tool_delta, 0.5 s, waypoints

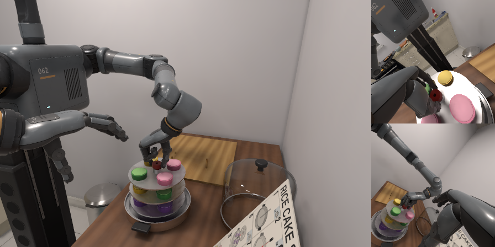R -183 212 390, 35 86 37, 60 -51 62, 96, tips 17 -13 122, 29 106 123, 6 107 125, -18 107 121. L -89 368 616, 3 100 1, 98 -3 -22, 15, tips 16 -24 123, 25 -67 125, 6 -45 63, -14 -43 56. Base. Camera 544, 0 35 94, 100 -1 0

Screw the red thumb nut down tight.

R500501500 L501503501500500408508t501505500i500493499m500501506r500501505 B500500500
